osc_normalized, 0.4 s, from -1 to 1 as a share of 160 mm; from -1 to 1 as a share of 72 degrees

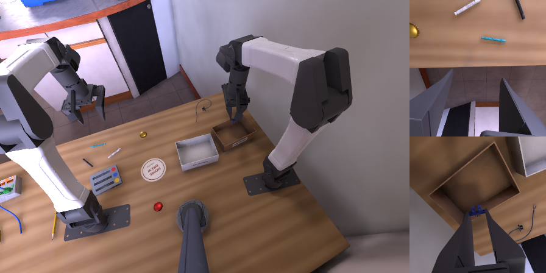R 290 -218 108, 0 -1 -100, 15 99 0, 24. L 396 296 111, 0 -1 -100, 4 100 -1, 75. Camera -92 -16 632, 52 -12 -84, -23 -97 0

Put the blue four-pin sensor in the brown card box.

[-0.189, -0.009, -0.088, -0.001, 0.003, 0.114, 0.45, 0.000, 0.000, 0.000, 0.000, 0.000, 0.000, -1.00]
